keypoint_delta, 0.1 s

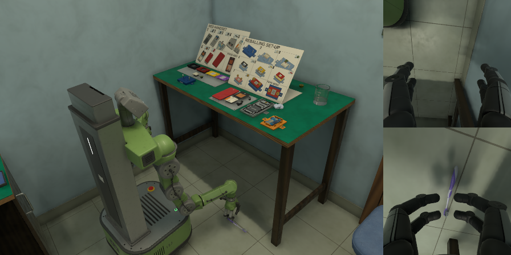R 145 1498 1239, 4 100 -4, 58 1 82, 23, tips 18 -20 131, 18 20 130, -18 20 130, -18 -20 130. L -425 1228 1717, 0 100 0, -67 0 74, 126, tips 18 74 147, 18 -74 147, -18 -74 147, -18 74 147. Base. Camera 1585, -4 54 84, 100 8 0

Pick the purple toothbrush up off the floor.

R496519516494499504506499494t500500500i500500500m500500500r500500500 L500500500500500500500500500 B500500500
